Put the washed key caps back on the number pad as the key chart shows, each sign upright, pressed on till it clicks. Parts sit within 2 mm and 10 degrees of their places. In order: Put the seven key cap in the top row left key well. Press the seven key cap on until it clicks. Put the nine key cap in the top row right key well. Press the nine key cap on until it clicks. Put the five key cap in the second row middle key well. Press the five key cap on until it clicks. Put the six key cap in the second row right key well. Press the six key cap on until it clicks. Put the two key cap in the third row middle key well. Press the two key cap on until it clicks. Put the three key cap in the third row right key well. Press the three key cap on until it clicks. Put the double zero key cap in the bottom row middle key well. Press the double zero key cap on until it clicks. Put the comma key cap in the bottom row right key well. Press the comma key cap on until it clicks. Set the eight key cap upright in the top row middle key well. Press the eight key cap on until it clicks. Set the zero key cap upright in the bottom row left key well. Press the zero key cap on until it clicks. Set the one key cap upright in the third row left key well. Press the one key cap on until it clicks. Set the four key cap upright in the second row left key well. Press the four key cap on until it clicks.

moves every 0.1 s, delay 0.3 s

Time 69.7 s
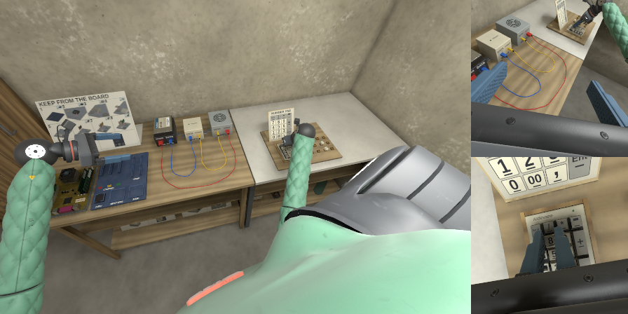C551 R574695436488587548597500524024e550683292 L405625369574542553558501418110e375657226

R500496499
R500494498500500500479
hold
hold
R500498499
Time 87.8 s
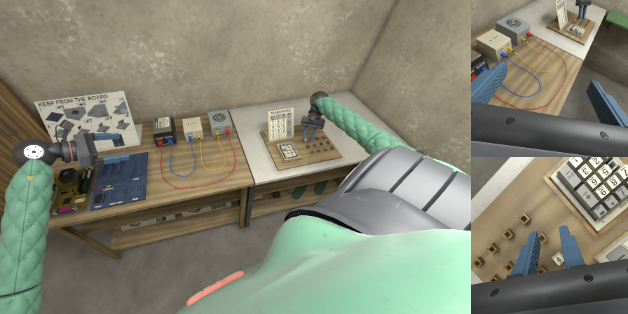C551 R603691441495593464401500514028e641618340 L404625368574542553558501418110e374657225

R499506510503484500500
R499503504
R500500499501498500500
hold
hold
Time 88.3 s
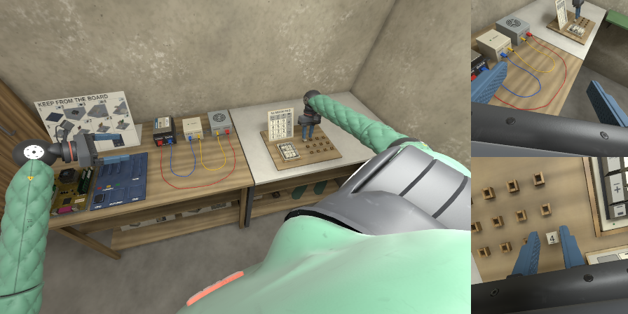C551 R604695449508595469403500476028e639615347 L404625368574542553558501418110e374657225

hold
hold
hold
hold
hold
R500504498
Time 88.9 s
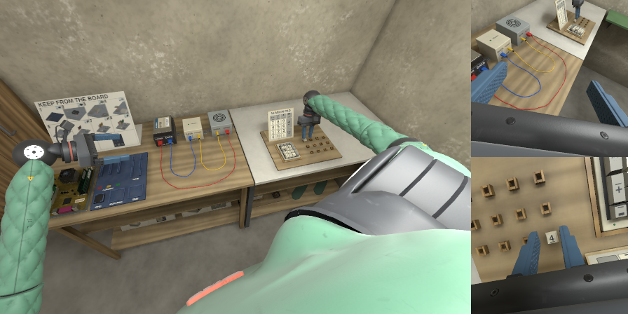C551 R604695449508595470403500476028e639615346 L404625368574542553558501418110e374657225

R500510498
R500511498
R500506499500500500482
hold
hold
hold
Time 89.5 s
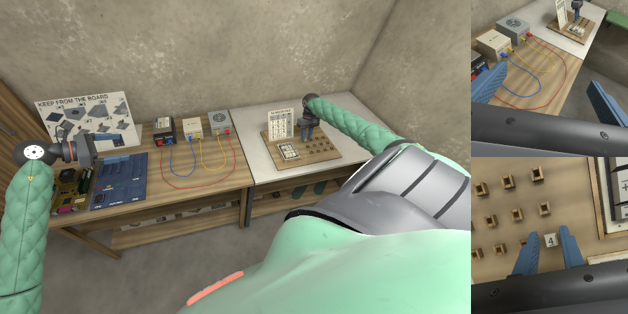C551 R604699449507595469403500476028e637617347 L404625368574542553558501418110e374657225

hold
hold
R500497498501500500494
R500492498501500500504
R500485498500501500500
R500480496500506500500
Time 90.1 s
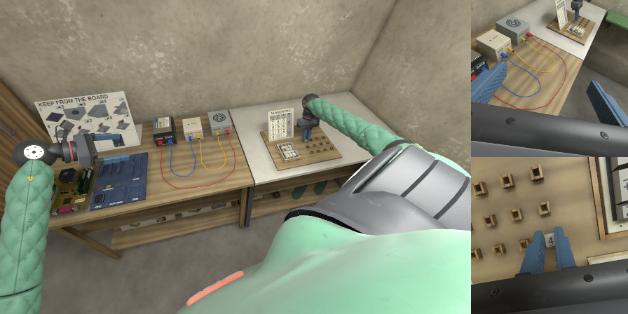C551 R604699449507595470403500476014e637617347 L404625368574542553558501418110e374657225

R500479493500513500500
R500482489500524500500
R498486487500534500500
R496493485500538501500
R495497486500540501500
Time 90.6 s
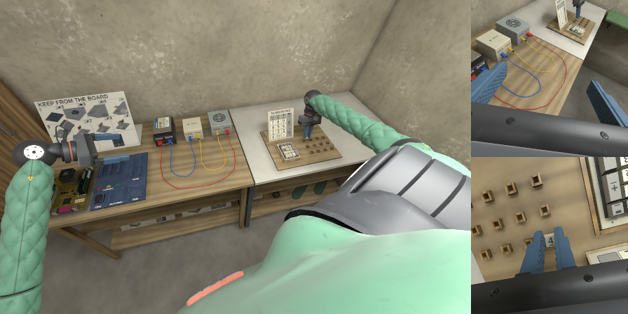C551 R604691447502595470400501496014e641615343 L404625368574542553558501418110e374657225

R493499487499541500500
R491499488499540500500
R489498488500540500500
R488498489501541500500
R487498490500541500500
